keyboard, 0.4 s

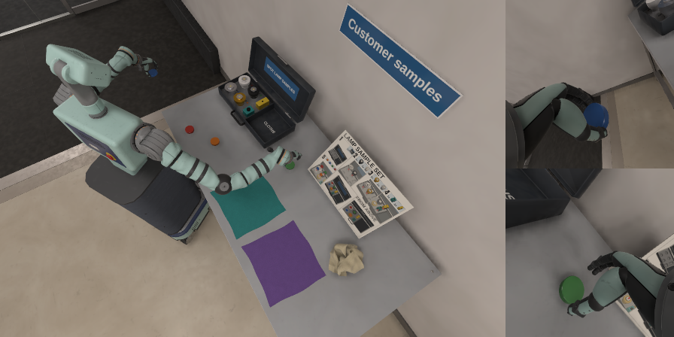R 181 1156 599, 0 100 0, 83 0 55, 68, tips 13 -1 104, 18 79 105, 4 80 105. L -596 1035 1125, 0 100 0, -48 0 -88, 44, tips 13 -11 104, 19 -67 105, 3 -69 106. Base. Camera 1207, -1 90 44, 100 2 0

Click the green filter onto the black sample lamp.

R> a2 f11 w1 e1 L> x15 thumb 2 0 0 middle -1 -1 0
